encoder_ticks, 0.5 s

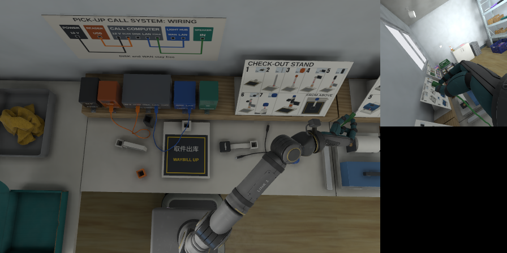R joints 21 16 -23 59 -48 41 135, 464 -428 574, 80 -57 -21, -58 -81 0, 0, tips 13 30 105, 13 49 106, 5 38 53. Torso joints 521. Base. Camera 272 22 1314, 22 0 -98, 1 -100 0
2281,2232,1792,2720,1507,2517,3581,0,13,30,105,13,49,106,5,38,53,521,0,0,2048

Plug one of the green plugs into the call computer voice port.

2281,2232,1792,2719,1508,2517,3581,0,13,36,103,14,42,103,5,38,53,521,0,0,2048
